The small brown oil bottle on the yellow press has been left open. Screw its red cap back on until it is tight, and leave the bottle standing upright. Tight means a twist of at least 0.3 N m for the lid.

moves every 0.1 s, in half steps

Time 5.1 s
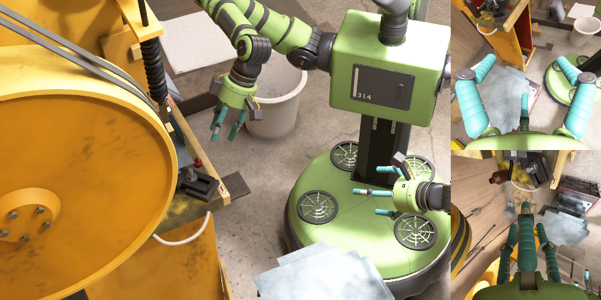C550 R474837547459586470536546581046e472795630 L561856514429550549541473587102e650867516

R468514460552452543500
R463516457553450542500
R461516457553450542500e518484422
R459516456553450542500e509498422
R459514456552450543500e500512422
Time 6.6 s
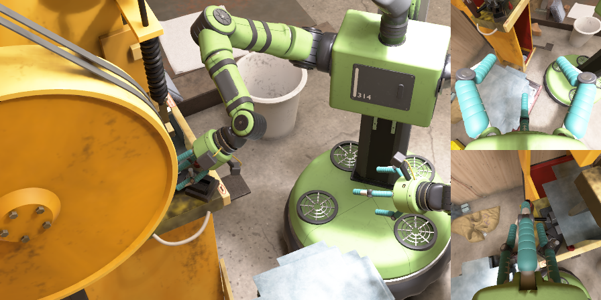C550 R446850526420559487457460581046e473800599 L561856514429550549541473587102e650867516

R442538501
R461526503
hold
hold
hold
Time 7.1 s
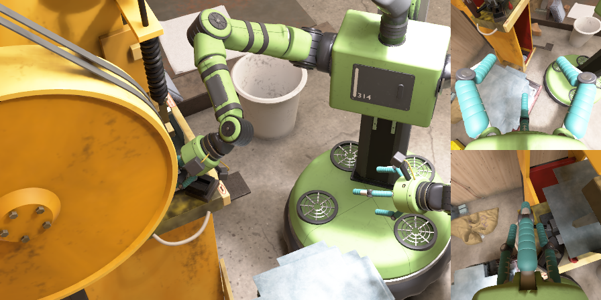C550 R440854527420558487457459581046e470803600 L561856514429550549541473587102e650867516

hold
R484514497
R470530494
R453542492
R449546491
R451542491
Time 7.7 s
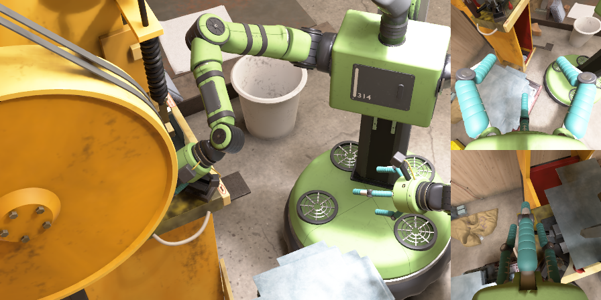C550 R433860525420559487457459581046e469806599 L561856514429550549541473587102e650867516

R457536492
R465528494
R470520497
R481514497
hold
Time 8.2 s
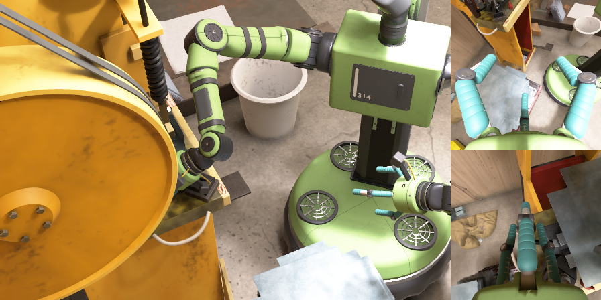C550 R427865525420558487457459581046e468809598 L561856514429550549541473587102e650867516

hold
hold
hold
R500500500498500499464
hold
hold
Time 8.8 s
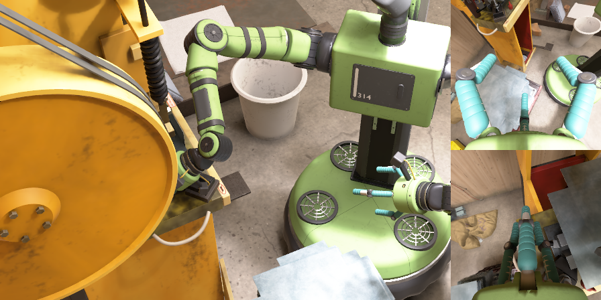C550 R427865524420559487457460581022e468809598 L561856514429550550541473587102e650867516

hold
hold
hold
hold
hold
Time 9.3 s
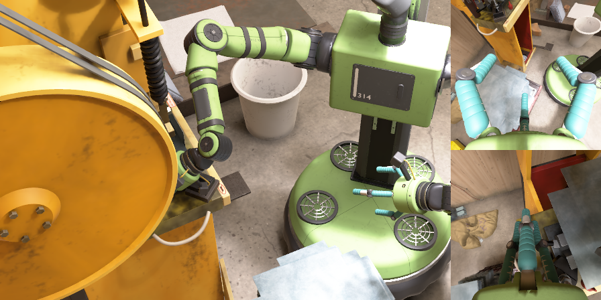C550 R427865524420559486457460581021e468809598 L561856514429550550541473587102e650867516

R509480482 L470508501500500509492
R518458464e517488475 L437516505500500518500
R534440448500496500500 L398526508500502527500
R551434445502494501500 L375534510499502533500
R574442458502488501500 L359538511499502538500
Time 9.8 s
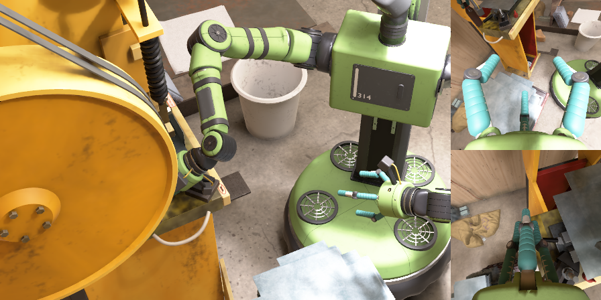C550 R431858518420559486456460580021e471807594 L549859515424542550545477586094e643872517

R593450479500482500500 L349538513499502542500
R611468505500474500500e507470528 L344540513499502544500
R624486529500470500500e495476547 L344540513499500544500
R629502545500466500500 L347540512499500542500
R633510552500468500500 L356538512499500539500
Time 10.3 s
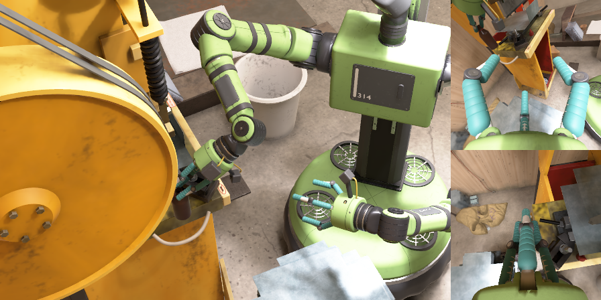C550 R451852519423558473444460572021e473801598 L521866517417520552551491585094e622882522

R630516548500470500500 L370534510500500536500
R625518545500474500500 L386530509500500531500
R611520537501478498500e509486500 L407524508500498527500
R598520532501482498500e511490492 L426520506498498521500
R581518526501486498500e503502486 L452512503
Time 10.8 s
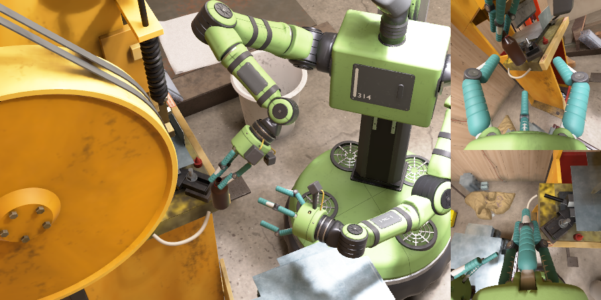C550 R474855527429558460432460562021e474797601 L499872519415503552553501585094e603883529

R565514521500488500500e499510484
R542510514e495514487 L489502499
R523504507500496500500
L499500502500500500500
hold
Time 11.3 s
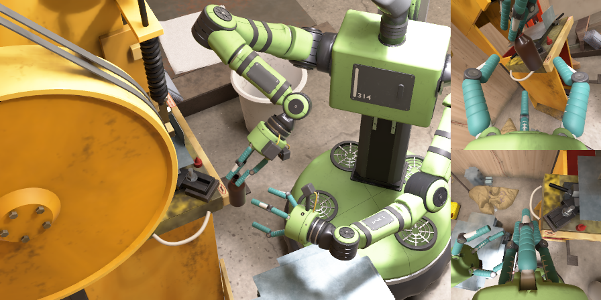C550 R482857529431558457429460558021e474799599 L496873519415500552552503585094e600883531

R500500500
L500500500
hold
hold
L480498514
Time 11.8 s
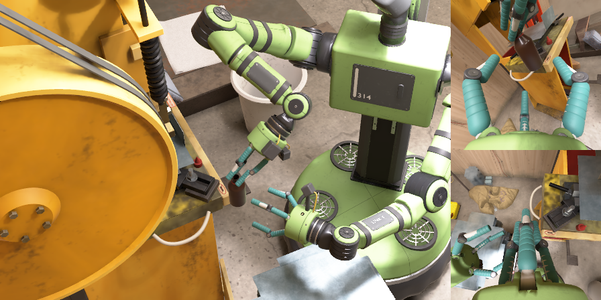C550 R482857529432559457429460558021e474799599 L496873519415500552552503585094e600883531

L460498527
L440498540499500502500
L433498541
L438498536
L447498532
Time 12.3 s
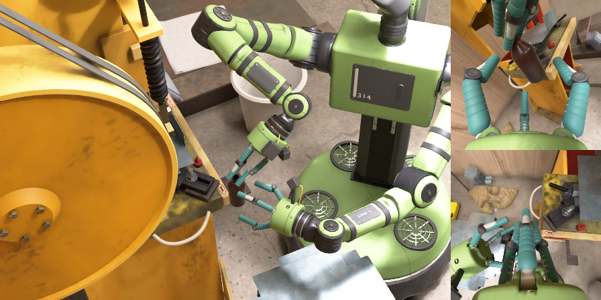C550 R482857529431559457429460558021e474799599 L487872525415500552552504585094e593880534

L457500524
L466500519
L479500512
L488500507
hold
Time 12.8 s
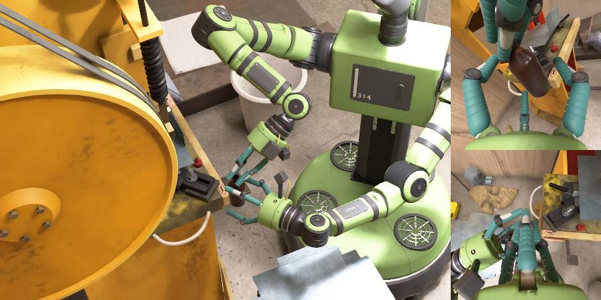C550 R482857529431559457429460558021e474799599 L480872529415500552552504585094e588878536

hold
hold
L500500500500500500460
L500500500500500500460
L500500500500500500460
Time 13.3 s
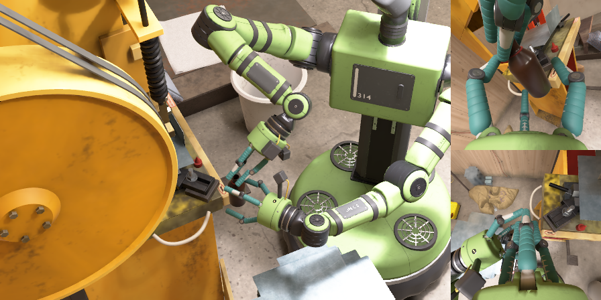C550 R482857529431558457429460558021e474799599 L480872529415500552552504585081e588878536

L500500500500500500460
L500500500500500500460
L500500500500500500490
L500500500501500498490
L500500500501500498490
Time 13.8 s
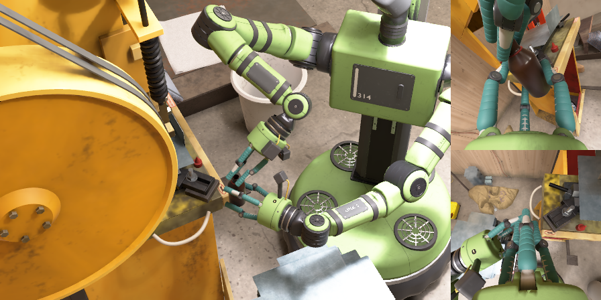C550 R482857529431559457429460558021e474799599 L480872529415500552552504585057e588878536

hold
hold
hold
hold
R500500500500500500512
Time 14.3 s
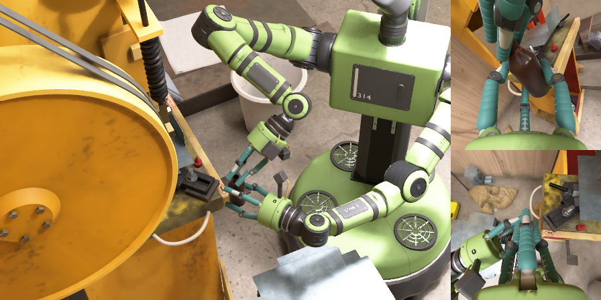C550 R482857529432559457429460558021e474799599 L480872529415500552552504585057e588878536

hold
hold
hold
hold
hold
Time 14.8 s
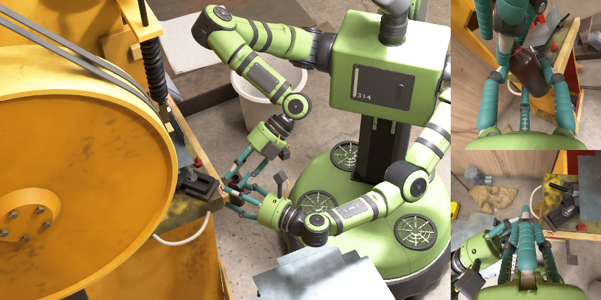C550 R482857529432559457429460558033e474799599 L480872529415500552552503585057e588877536

R510492507
R526478519
R536468535498506495500
R535468551495516487500
R519478565491528478500
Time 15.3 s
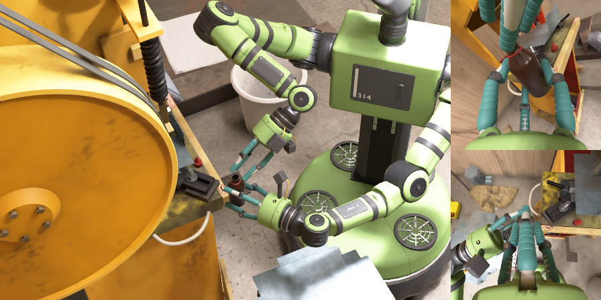C550 R486853533432560458429462560033e475796600 L480872529415500552552504585057e588877536

R500494573489540468500e478508545
R483506581485548462500
R472514584484556456500
R469518587483558454500
R467520586483560452500
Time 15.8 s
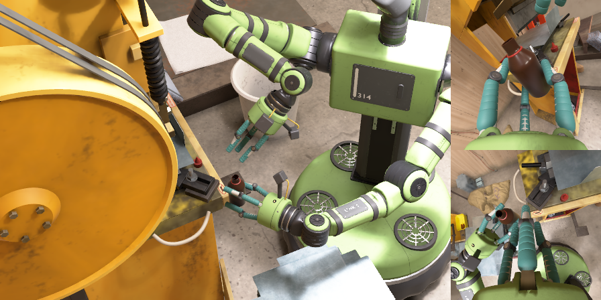C550 R484854548437572471444484581033e470800611 L480872529415500552552504585057e588877536

R463526584483558452500
R456534581483558454500
R449542573483556454500
R442550563484554456500
R439554552485550462500
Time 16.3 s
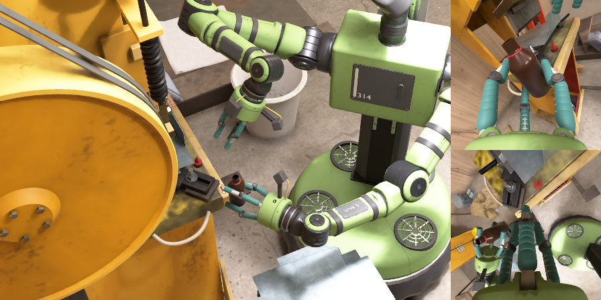C550 R476860563454587482477508597033e461816629 L480872529415500552552504585057e588877536

R439558543487544467500
R443554534489536472500
R451546527492530476500
R464534520494522484500
R479520512
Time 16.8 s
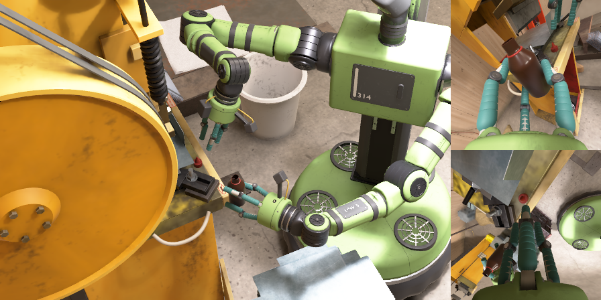C550 R465869570468594485504517599033e459836640 L480872529415500552552504585057e588877536

hold
hold
R500502500500500500500
hold
hold
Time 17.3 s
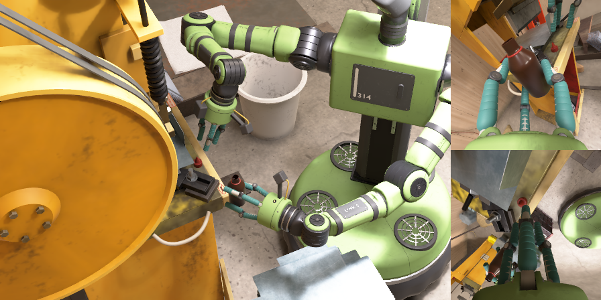C550 R464871570469594486506517598033e459838641 L480872529415500552552504585057e588877536

R491516496504500493500
R480532490506500487500
R469552485510500480500
R464562482509500478500
R468560484507500481500
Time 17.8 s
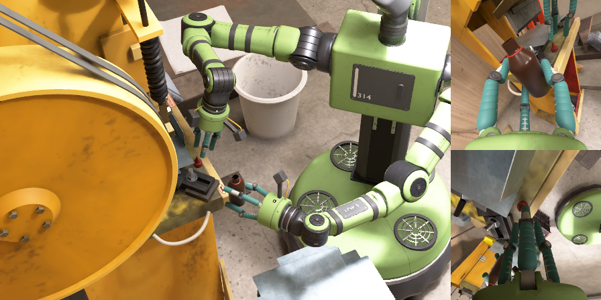C550 R461877569477597490507512599033e459838641 L480872529415500552552504585057e588877536

R475552488
R484540492
R489530495
R495524497
R496518498
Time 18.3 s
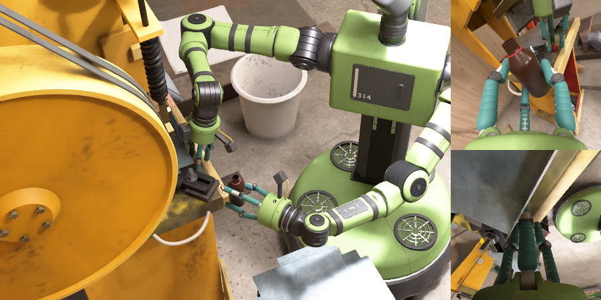C550 R457885567482598491508510599033e459839640 L480872529415500552552504585057e588877536

R498512499
hold
hold
hold
R500500500500500500467
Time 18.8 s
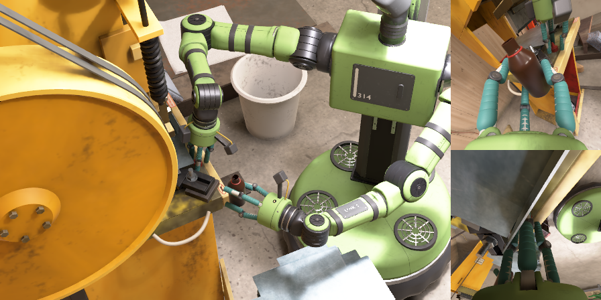C550 R457886567481598491508510599033e459840641 L480872529415500552552504585057e588877536

hold
hold
hold
hold
hold
R513476506499500502500
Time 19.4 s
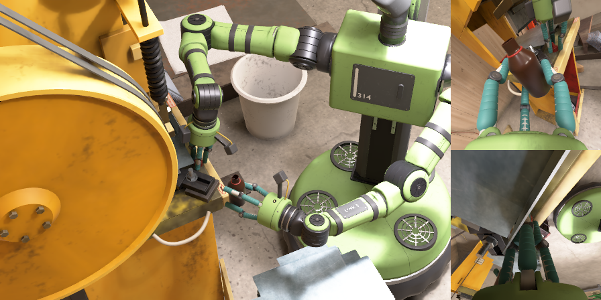C550 R457886567482598491508510599023e459840641 L480872529415500552552504585057e588877536

R528450511498500504500
R552426521496498507500
R569416527495496511500
R574418516497480512500
R567422495497464510500
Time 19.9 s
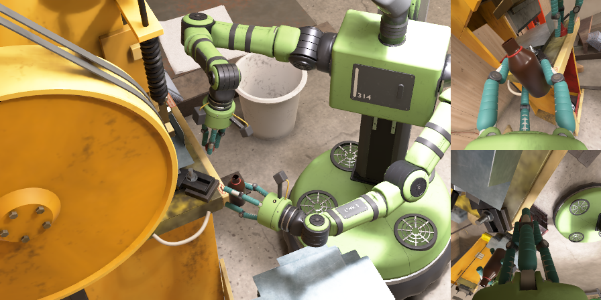C550 R467873570476596487503514599023e459839641 L480872529415500552552504585057e588877536

R553428464500440504500e500436469
R540432437504424500500
R532436422505412498500
R528436416504408497500
R526436415504406497500
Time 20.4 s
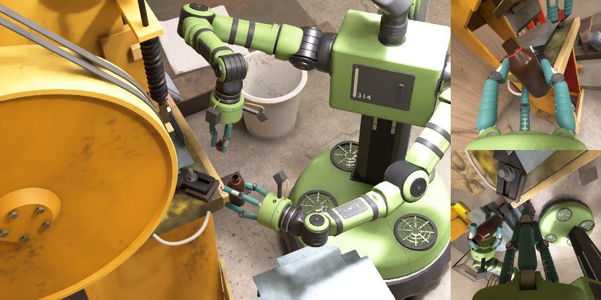C550 R474860558485597480454511588023e459825634 L480872529415500552552504585057e588877536

R526436415504404497500
R526436415504404497500
R526438415504406497500e517442428
R526450415504410497500
R525466417504416497500
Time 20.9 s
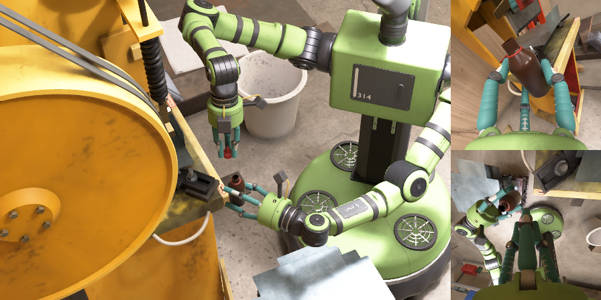C550 R479849542500598478412510547023e462812622 L480872529415500552552504585057e588877536

R523488420504428497500
R522506428501442498500
R516518445501460498500
R512522461500472500500
R506522478
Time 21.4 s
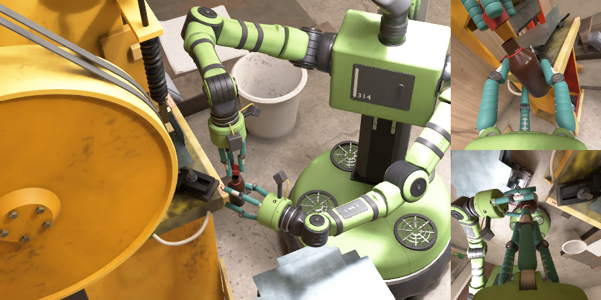C550 R482850531508598481402511516023e465808609 L480872529415500552552504585057e588877536

R503520490
hold
hold
hold
hold
hold
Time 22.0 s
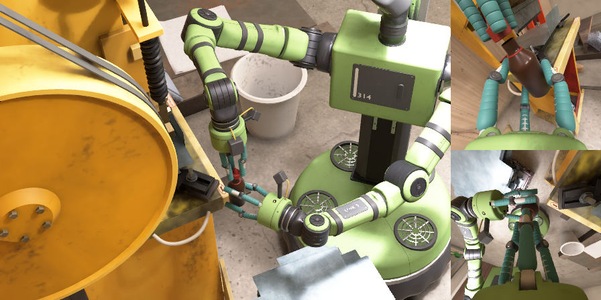C550 R483852530508598481401510514023e465808608 L480872529415500552552504585057e588877536

R499504502499500497500
R497508501
R497510501
R497510501
R500510500
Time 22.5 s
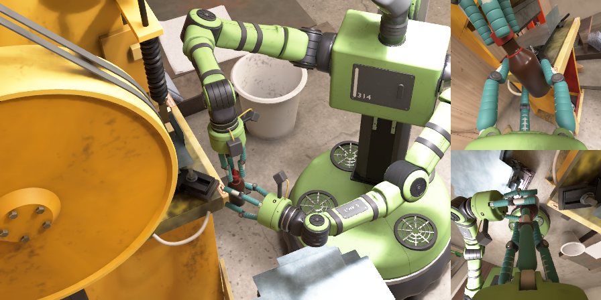C550 R482854530509598481402512513023e465809609 L480872529415500552552504585057e588877536

R500510500
R500510500
R500510500
R500510500
R500510500
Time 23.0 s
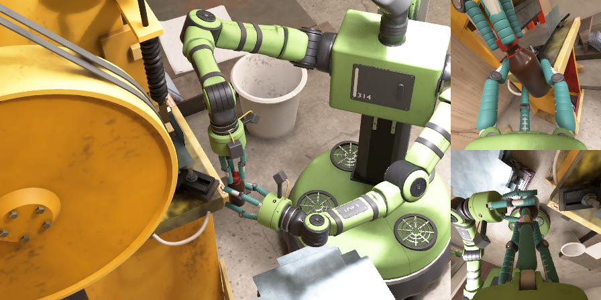C550 R482856530509598481402512513023e464810609 L480872529415500552552503585057e588877536

R500510500
R500508500
R500508500
R500498500 L500498500
R500498500 L500498500
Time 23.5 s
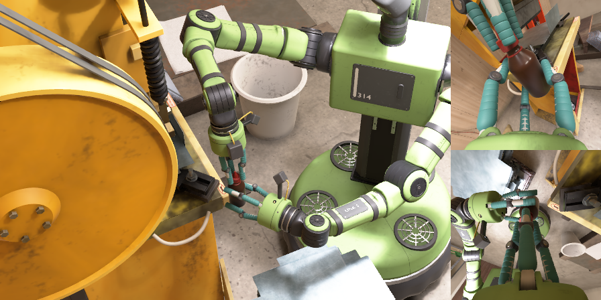C550 R482856530509598481402512513023e464810609 L480873529415500552552504585057e588877536

hold
hold
hold
hold
R500500500498516499500
